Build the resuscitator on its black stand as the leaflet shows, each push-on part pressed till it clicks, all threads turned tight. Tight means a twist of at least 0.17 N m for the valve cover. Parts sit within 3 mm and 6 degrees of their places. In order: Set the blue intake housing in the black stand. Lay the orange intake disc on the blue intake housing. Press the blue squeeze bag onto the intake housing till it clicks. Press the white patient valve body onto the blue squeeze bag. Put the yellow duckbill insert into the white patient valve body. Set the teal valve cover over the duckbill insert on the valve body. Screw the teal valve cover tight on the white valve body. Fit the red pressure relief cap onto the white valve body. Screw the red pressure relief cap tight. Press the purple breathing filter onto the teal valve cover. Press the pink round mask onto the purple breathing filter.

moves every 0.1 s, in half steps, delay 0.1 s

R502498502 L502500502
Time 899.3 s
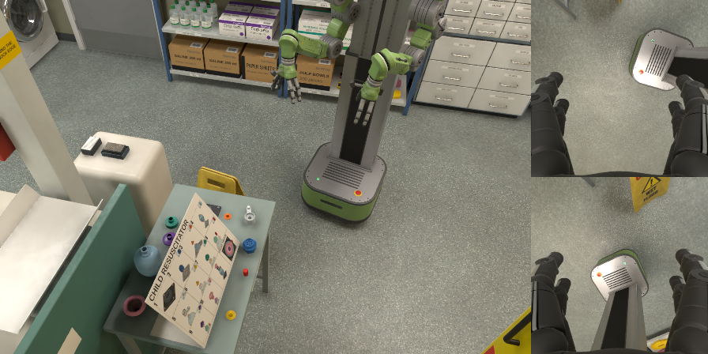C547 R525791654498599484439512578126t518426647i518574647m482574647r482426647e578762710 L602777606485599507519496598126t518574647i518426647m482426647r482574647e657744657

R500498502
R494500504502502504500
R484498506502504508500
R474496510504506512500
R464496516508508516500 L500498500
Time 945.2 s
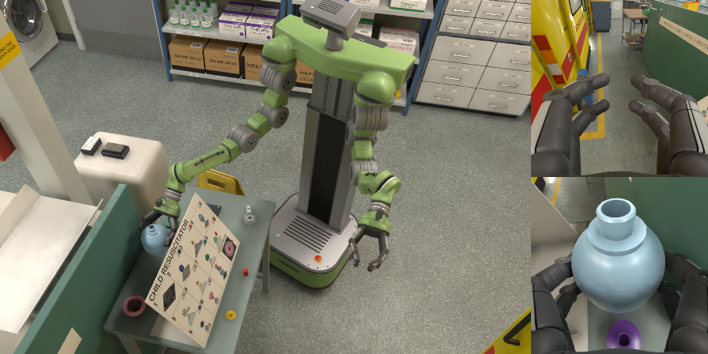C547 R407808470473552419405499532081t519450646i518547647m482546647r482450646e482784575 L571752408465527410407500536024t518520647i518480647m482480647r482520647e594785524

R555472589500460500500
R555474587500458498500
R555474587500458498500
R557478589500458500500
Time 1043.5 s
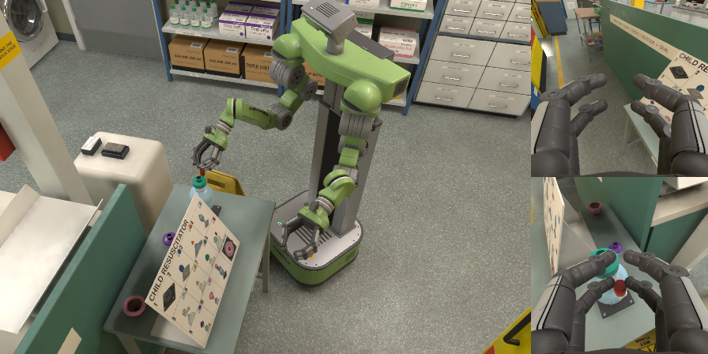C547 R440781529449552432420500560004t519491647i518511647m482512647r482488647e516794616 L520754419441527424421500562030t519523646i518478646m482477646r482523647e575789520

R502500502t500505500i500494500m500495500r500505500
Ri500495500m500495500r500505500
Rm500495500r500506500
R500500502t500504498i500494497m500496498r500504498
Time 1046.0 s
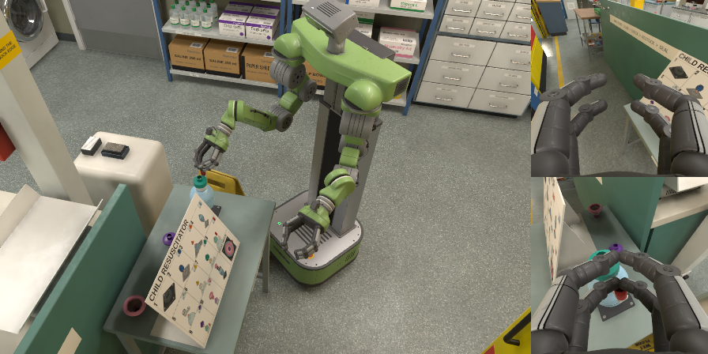C547 R440782529448551431420499560000t519494646i518506647m482506644r482494646e516796616 L521754419441527424421500562030t519523646i518478646m482477646r482523647e575790520

R500496506i500496498m500497500
R500494504r500504498
Rt500500499i500499499m500499500r500501499
R502494502t500491500i500509500m500508501r500492500
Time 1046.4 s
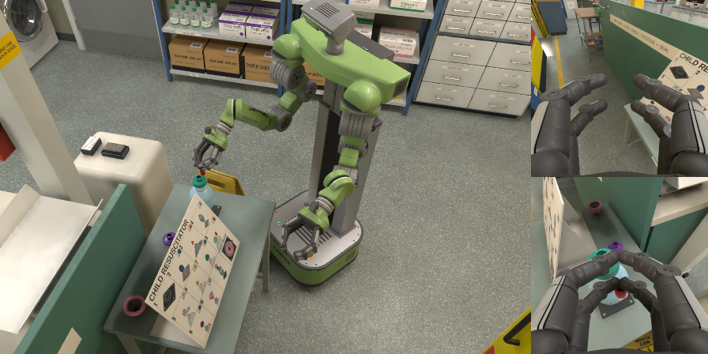C547 R440781529449552432420500560000t519493646i518506647m482506646r482493646e515795616 L520754419441528424421500562030t519523646i518478646m482477646r482523647e575789520

Rt500483500i500518500m500516501r500485500
R502498502t500483501i500518501m500516501r500484501
Rt500489501r500489501
Rt500497500i500505500
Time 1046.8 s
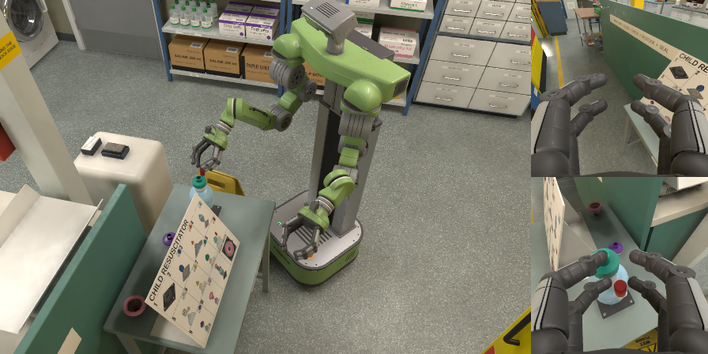C547 R440781529449552432420500560031t519476647i518523647m482521647r482479647e515795616 L520754419441527424421500562030t519523646i518478646m482477646r482523647e575789520

hold
R500500502i500499500
R500508502i500499500
R500520502m500499500r500502500
R502524502t500503501i500495500m500495500r500505500
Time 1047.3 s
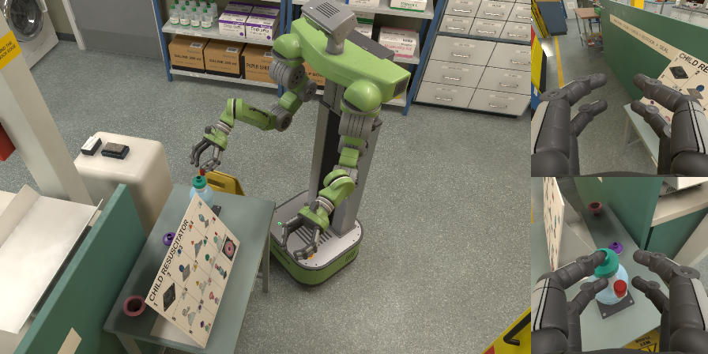C547 R440782529449552432420500560032t519476646i518524647m482523647r482477647e516796616 L520754419441527424421500562030t519523646i518478646m482477646r482523647e575789520

R502522500t500504501i500494500r500506500
R502514500t500504500m500495500r500506500
R500508502t500506500i500494500m500495500r500506500
R500502502t500506500i500494500m500495500r500506500
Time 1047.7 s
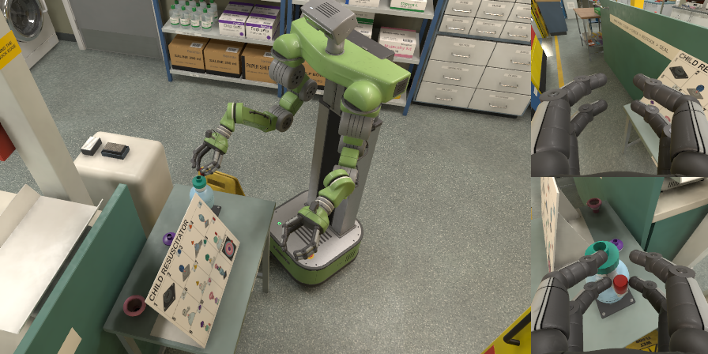C547 R440786529449552432420500560022t519480647i518518647m482518647r482483647e517797617 L520754419441527424421500562030t519523646i518478646m482477646r482523647e575789520

Ri500494500m500495500r500506500
Rt500506500i500494500m500499500r500501500
Rt500506500i500494500m500500499r500500499
Rt500506500i500494500
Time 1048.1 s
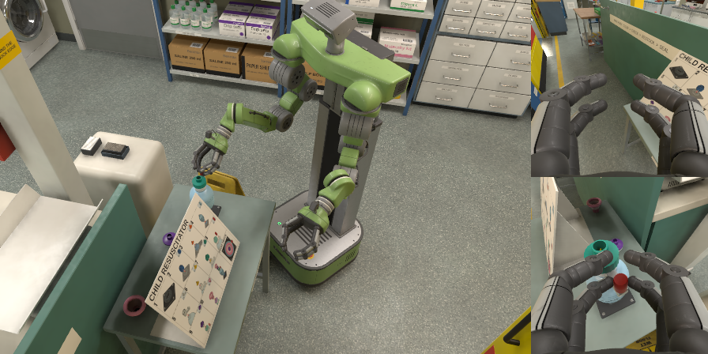C547 R440786529449552432420500560009t519487647i518512647m482517648r482485648e517797617 L520754419441527424421500562030t519523646i518478646m482477646r482523647e575789520

Rt500506500i500494500
Rt500506500i500495500
Rt500503498i500495497m500493498r500507498
Rt500506496i500490494m500488496r500513495
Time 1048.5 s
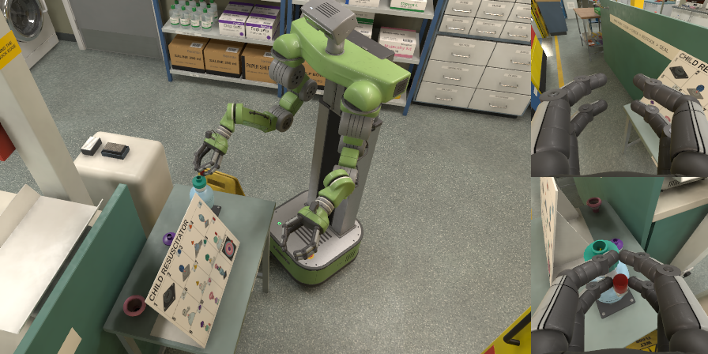C547 R440786529449552432420500560000t519493647i518507648m482518647r482484647e517797617 L520754419441527424421500562030t519523646i518478646m482477646r482523647e575789520

Rt500501498i500496497m500494498r500507498
R502492502
R502484502
R500484502
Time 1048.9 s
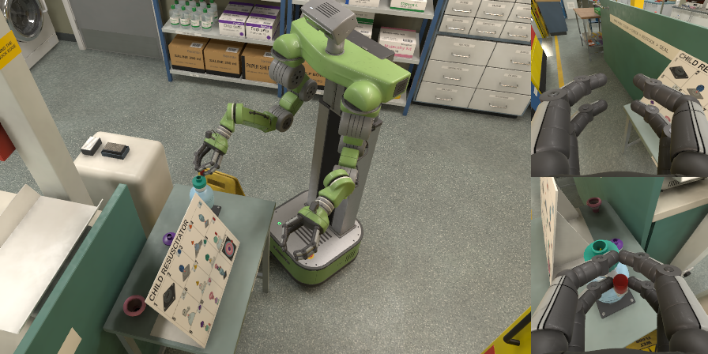C547 R440785529449552432420500560000t519493646i518506646m482517646r482486647e517797617 L520754419441527424421500562030t519523646i518478646m482477646r482523647e575789520

hold
hold
R502494502
R502488502
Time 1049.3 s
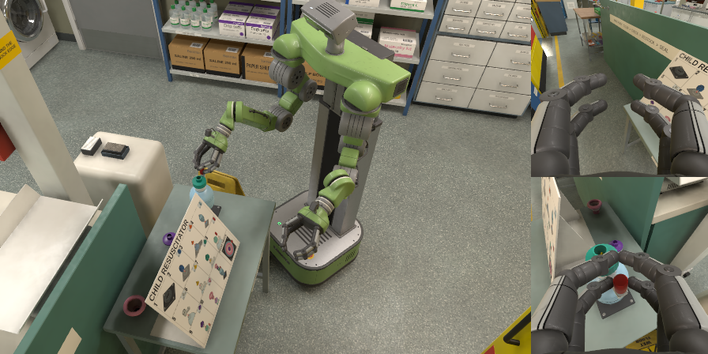C547 R440784529449552432420500560000t519493646i518506646m482517646r482486647e516796616 L520754419441527424421500562030t519523646i518478646m482477646r482523647e575789520

hold
hold
hold
R500506502
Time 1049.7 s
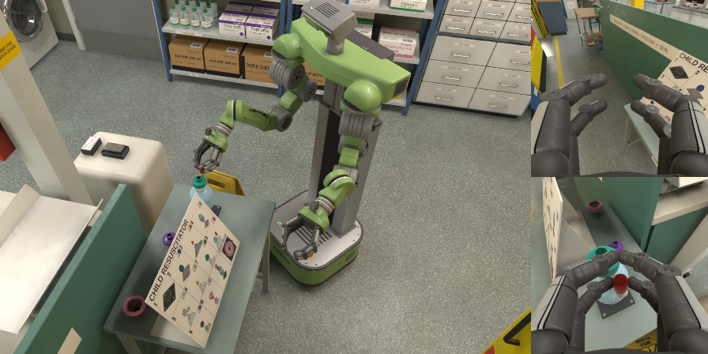C547 R440783529449552432420500560000t519493646i518506646m482517646r482486647e516796616 L520754419441527424421500562030t519523646i518478646m482477646r482523647e575789520

R500514502
R502518502
R502518502
hold
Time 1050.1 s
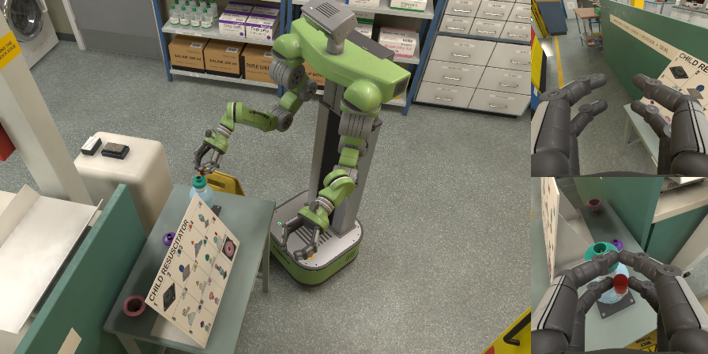C547 R440786529449552432420500560000t519493646i518506646m482517646r482486647e517797617 L520754419441527424421500562030t519523646i518478646m482477646r482523647e575789520

hold
R500502502
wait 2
R500502502t500498499i500501499m500497499r500502498
R500504502t500490500i500510500m500502500r500496499
Rt500486501i500516501m500505500r500492500
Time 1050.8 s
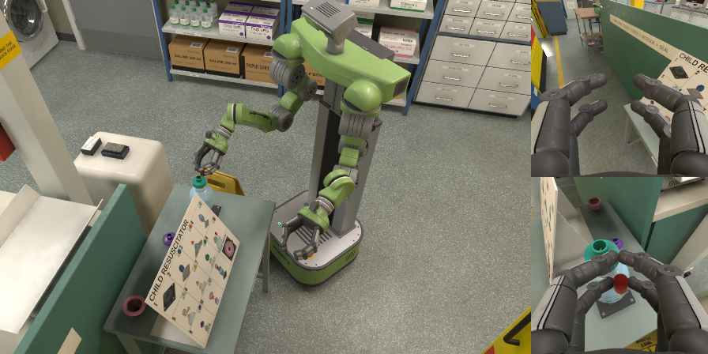C547 R440787529449552432420500560002t519490646i518507645m482517646r482485646e517797617 L520754419441527424421500562030t519523646i518478646m482477646r482523647e575789520

Rt500487501i500515501m500506500r500492500
Rr500494501
Rr500498500
R502496502t500504500i500497500m500497500r500503500
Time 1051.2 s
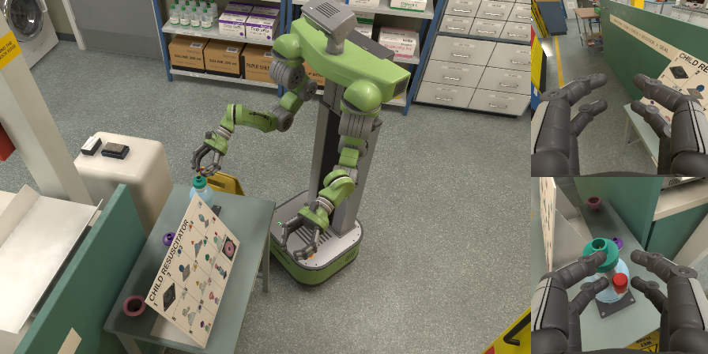C547 R440787529449552432420500560029t519477647i518522647m482523646r482477647e517797618 L520754419441527424421500562030t519523646i518478646m482477646r482523647e575789520

R502484504i500495500m500496500r500505500
R502470504t500505500m500496500
R500468504t500505500i500495500m500496500r500505500
R500476504t500505500i500495500m500496500r500505500
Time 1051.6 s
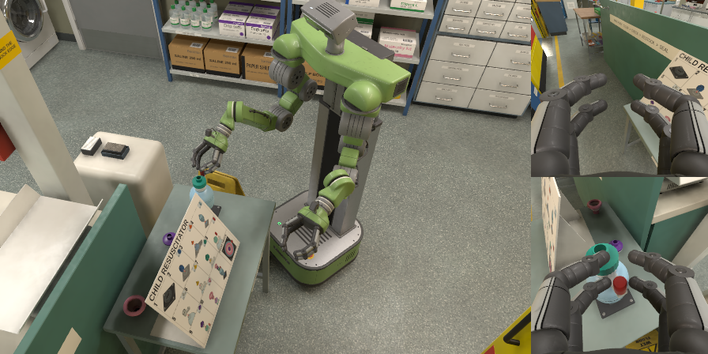C547 R440783529449552432420500560018t519483647i518517647m482519646r482482647e516796616 L520754419441527424421500562030t519523646i518478646m482477646r482523647e575789520

R502484502t500505500i500495500m500496500r500505500
R502492502t500505500i500495500m500496500r500505500
Rt500505500i500495500m500496500r500505500
R500500502t500505500i500495500m500496500r500505500
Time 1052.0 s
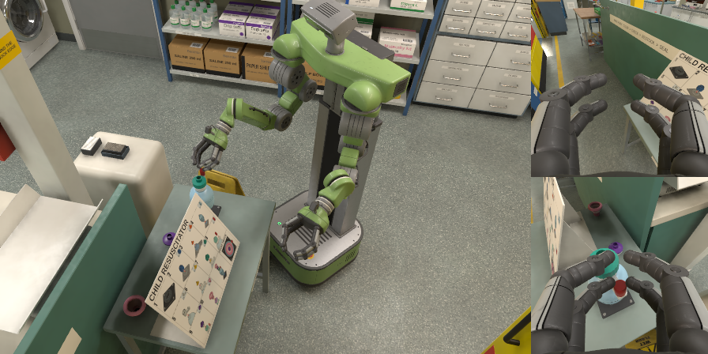C547 R440781529449552432420500560006t519489647i518511647m482514646r482488647e516795616 L520754419441527424421500562030t519523646i518478646m482477646r482523647e575789520

Rt500505500i500495500m500496500r500505500
Rt500505500i500495500m500496500r500505500
Ri500495500m500495500r500505500
Rm500495500r500504500
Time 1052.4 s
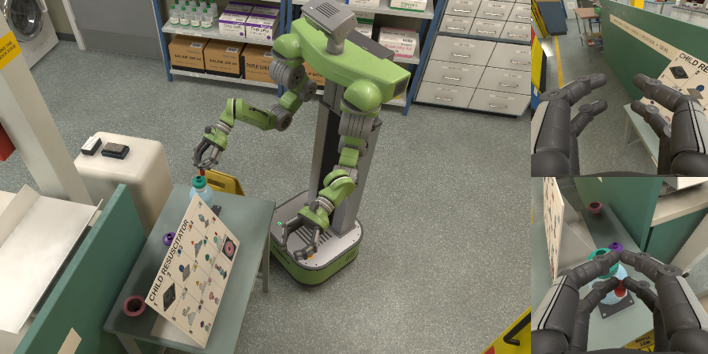C547 R440781529449552432420500560000t519494647i518507647m482509646r482493647e516795616 L520754419441527424421500562030t519523646i518478646m482477646r482523647e575789520

R502500502m500495500
R502506502t500504499i500495498m500498499r500503499
R500510500t500506497i500492496m500495497r500506497
R500518496r500507497
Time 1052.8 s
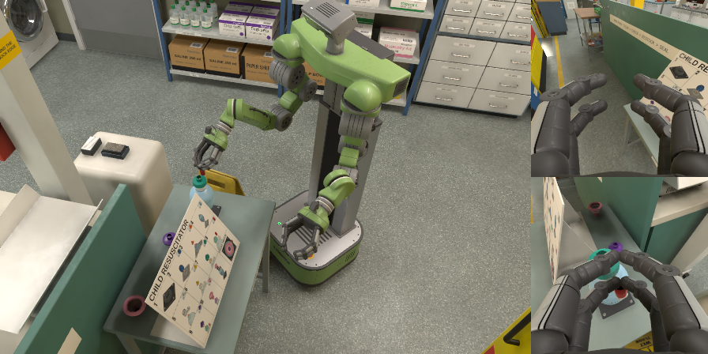C547 R440782529449552431420500560000t519494647i518507648m482508647r482495647e516795616 L521754419441527424421500562030t519523646i518478646m482477646r482523647e575789520

R500524494
R500524496t500505498i500492497r500505498
Ri500493497r500504499
Rt500504498
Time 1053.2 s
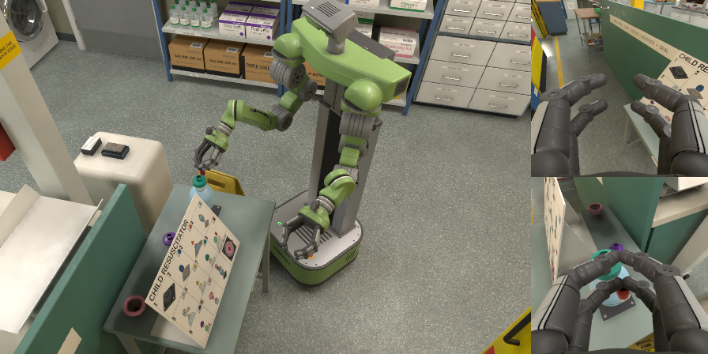C547 R441782529448551431420500560000t519494647i518506647m482511647r482498645e516796616 L521754420440527424421500562030t519523646i518478646m482477646r482523647e575789520

R496522498
hold
R496528496i500494497
R496536494t500504498
R496542492
R496548490t500503498r500502500
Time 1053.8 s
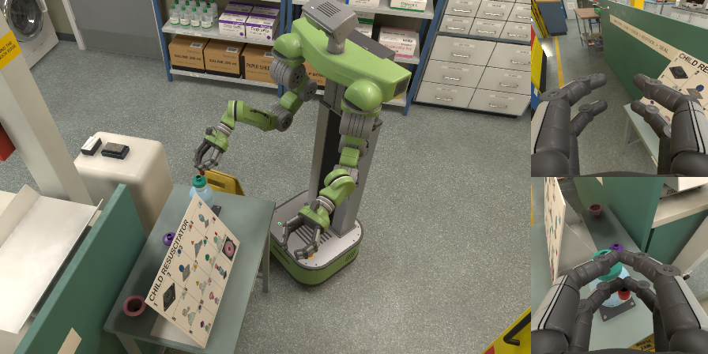C547 R441782528448550431420499560000t519494647i518506647m482511647r482499644e516796616 L521753420440527424421500562030t519523646i518478646m482477646r482523647e575789520

R494554488
R492560488i500495498
R492560488r500500501
R492558492m500491498
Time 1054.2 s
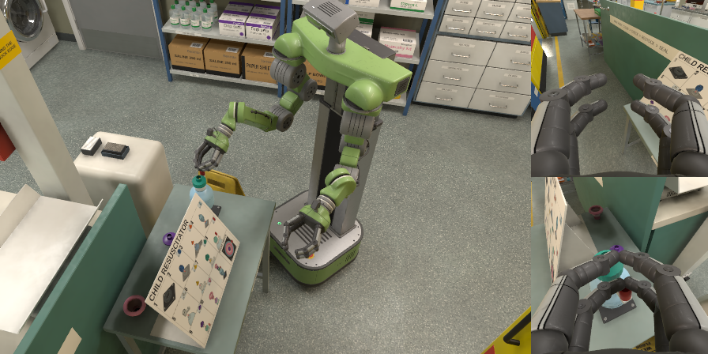C547 R441782527447549431420499560000t519494646i518506647m482512646r482501643e516797616 L522753420440527424421500562030t519523646i518478646m482477646r482523647e575789520

R492544498
R492528504
R494512506t500503498m500491498
R496498510m500492498r500499501
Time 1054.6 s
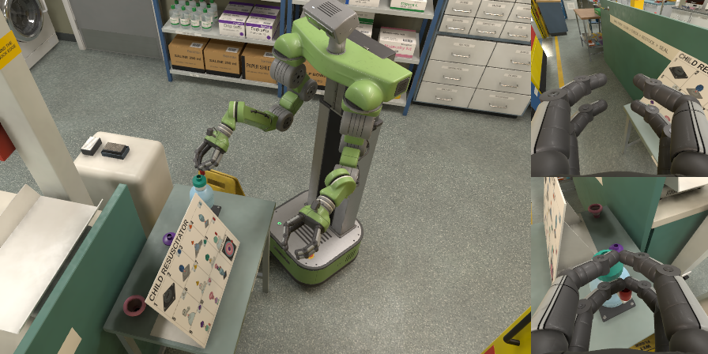C547 R441782528448551431420499560000t519494646i518506647m482512647r482500643e516796616 L521754420440527424421500562030t519523646i518478646m482477646r482523647e575790520

R498494508i500496498
R500492504t500503499m500494498
R502492502t500497500i500502499m500499499r500496501
Rt500488500i500512500m500508500r500487501
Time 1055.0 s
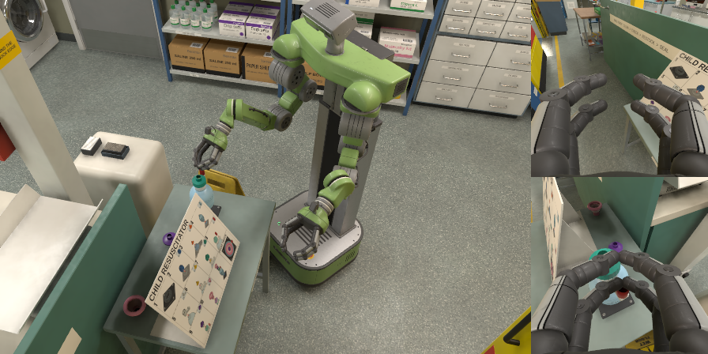C547 R440781529449552432420500560000t519493646i518506646m482509647r482497645e515795616 L520754419441528424421500562030t519523646i518478646m482477646r482523647e575789520

Rt500482500i500518500m500514500r500481501
Ri500517501r500483501
Ri500510500
Rt500498500i500504500
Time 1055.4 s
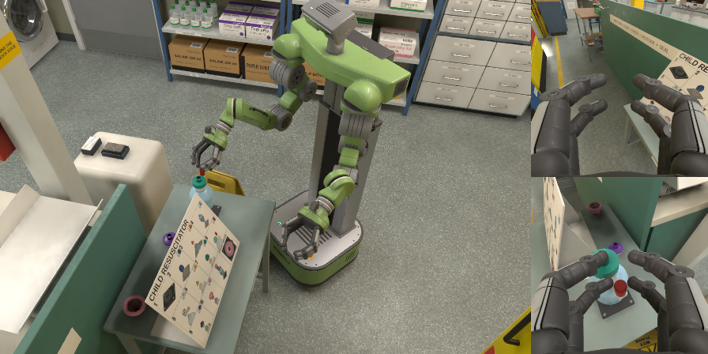C547 R440781529449552432420500560030t519476646i518522647m482521647r482479646e516795616 L520754419441527424421500562030t519523646i518478646m482477646r482523647e575789520

Rr500499500
R502502504t500501500i500499500
R502512502
R500522502i500498500m500497500r500503500
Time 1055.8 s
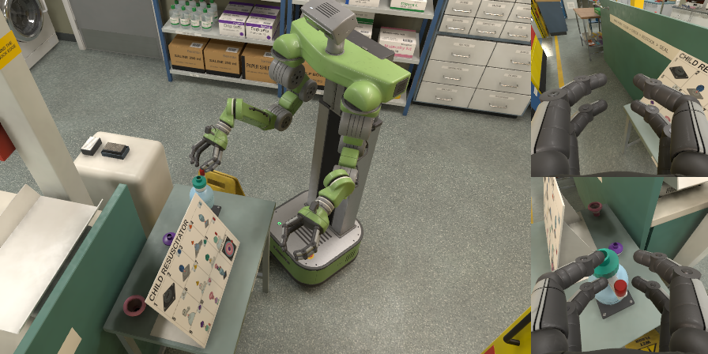C547 R440781529449552432420500560032t519476646i518524646m482523647r482477647e516795616 L520754419441527424421500562030t519523646i518478646m482477646r482523647e575789520

R500524500t500504500i500496500m500495500r500505500
R500520500i500495500m500495500r500505500
R502510500t500504500i500495500m500495500r500505500
R502504502t500504500i500495500m500495500r500505500
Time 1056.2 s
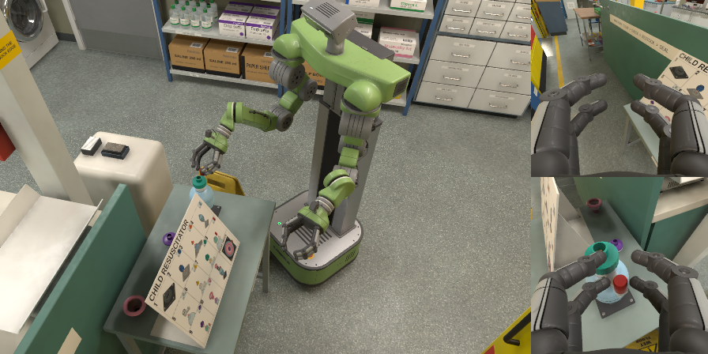C547 R440786529449552432420500560025t519479646i518520646m482519647r482481647e517797617 L520754419441527424421500562030t519523646i518478646m482477646r482523647e575789520

Rt500504500i500495500m500495500r500505500
Rt500504500i500495500m500495500r500505500e490514490
Rt500504500i500495500m500500499r500500499
Rt500504500i500495500m500500499r500500499
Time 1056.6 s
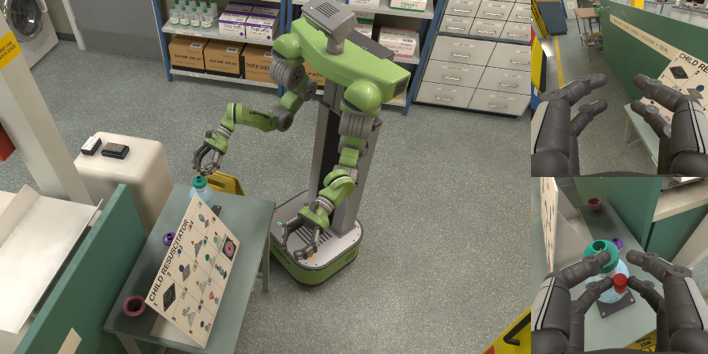C547 R440786529449552432420500560015t519484646i518514647m482516647r482484647e517798617 L520754419441527424421500562030t519523646i518478646m482477646r482523647e575789520

Rt500504500i500495500
Rt500504501i500495500
Rt500504500i500495500e494506494
Rt500504500i500495500
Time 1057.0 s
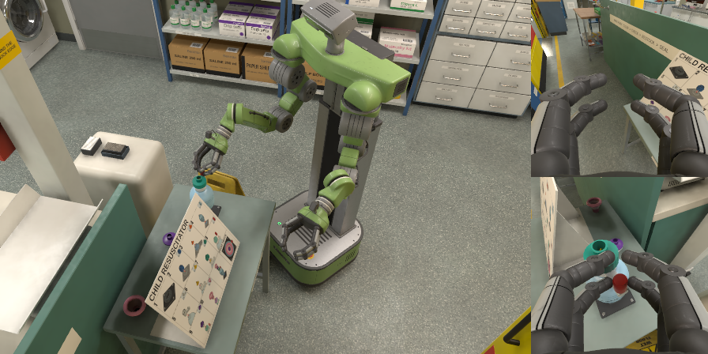C547 R440787529449552432420500560004t519489647i518509647m482517647r482484646e517798617 L520754419441527424421500562030t519523646i518478646m482477646r482523647e575789520

Rt500505500i500496500
R500498502t500505500
R500490502t500501500i500498499m500498500r500501500
R502482502t500502498i500494497m500494498r500505498
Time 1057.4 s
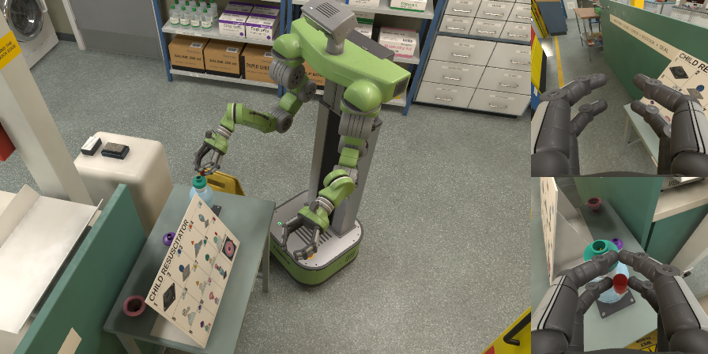C547 R440786529449552432420500560000t519493647i518507647m482517647r482484646e516798616 L520754419441527424421500562030t519523646i518478646m482477646r482523647e575789520

R502486502
R502494502t500504498i500493497m500493498r500507498
Rr500506499
Ri500494498
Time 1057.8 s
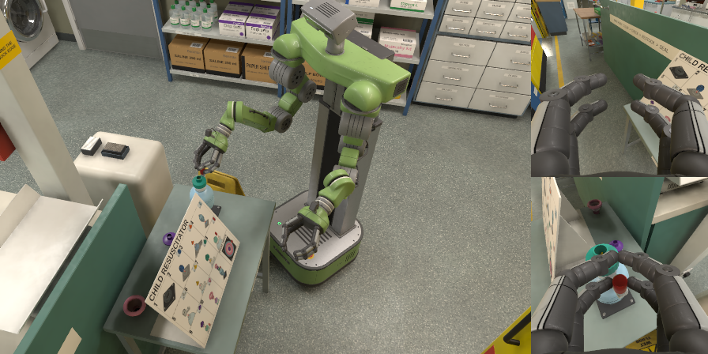C547 R440784529449552432420500560000t519492646i518505646m482516646r482485646e516797616 L520754419441527424421500562030t519523646i518478646m482477646r482523647e575789520

hold
R500494502
R500490502
hold
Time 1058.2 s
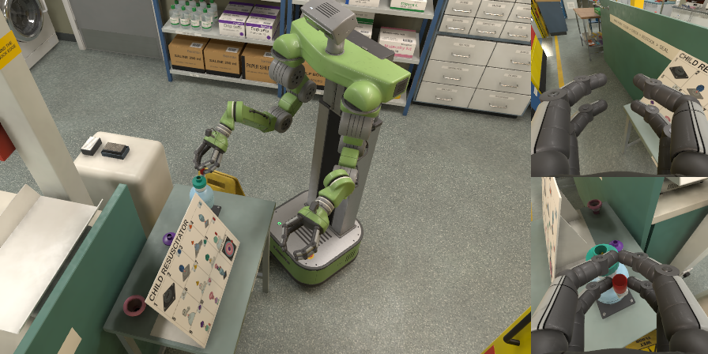C547 R440783529449552432420500560000t519492646i518505647m482516647r482485647e515797616 L520754419441527424421500562030t519523646i518478646m482477646r482523647e575789520

Rt500503499
hold
hold
R502506502i500495498
R502512502
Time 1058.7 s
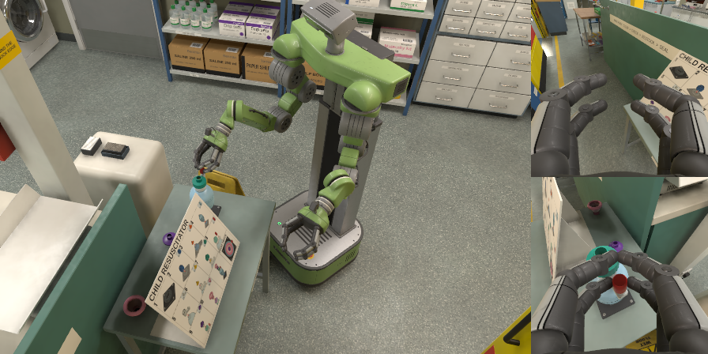C547 R440783529449552432420500560000t519492647i518505647m482516647r482485647e516797616 L520754419441527424421500562030t519523646i518478646m482477646r482523647e575789520

R500518502
R500518502t500503498
R502512502
hold
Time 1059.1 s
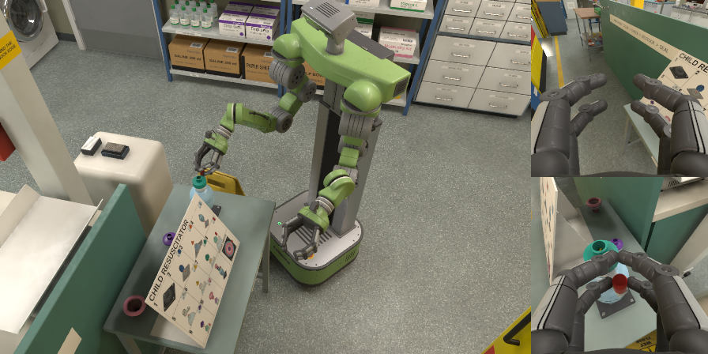C547 R440787529449552432420500560000t519492646i518505647m482516647r482485647e517798617 L520754419441527424421500562030t519523646i518478646m482477646r482523647e575789520

Rm500494498
R500502502i500496498
Rt500503499
Rt500498500i500502499m500497499r500503499
R500504500t500490500i500512500m500503499r500497499
Rt500485500i500518500m500506500r500493500
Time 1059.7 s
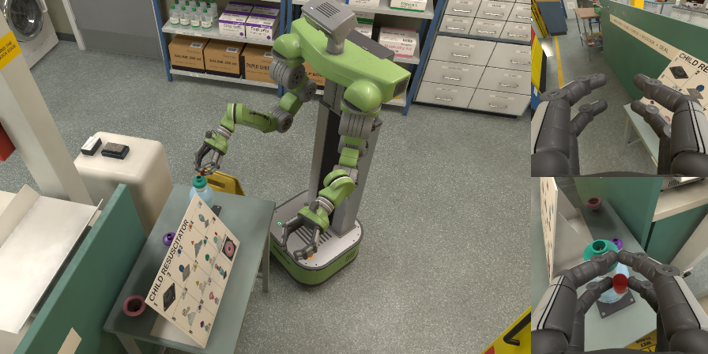C547 R440787529449552432420500560002t519489646i518507646m482517646r482484647e517798617 L520754419441527424421500562030t519523646i518478646m482477646r482523647e575789520

Ri500517501m500506500r500493500
hold
hold
R502482504t500502500i500497500m500498500r500503500
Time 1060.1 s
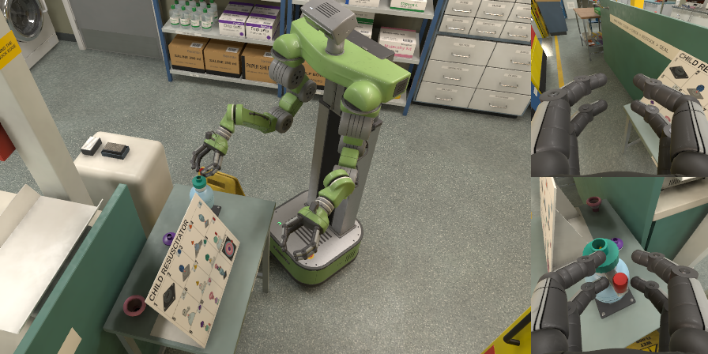C547 R440787529449552432420500560030t519477646i518523647m482522646r482478647e517798617 L520754419441527424421500562030t519523646i518478646m482477646r482523647e575789520

R502468506t500504500i500495500m500496500r500505500
R502468504i500494500
R500476502t500504500i500494500m500496500r500505500
R500484502t500504500i500494500m500496500r500505500
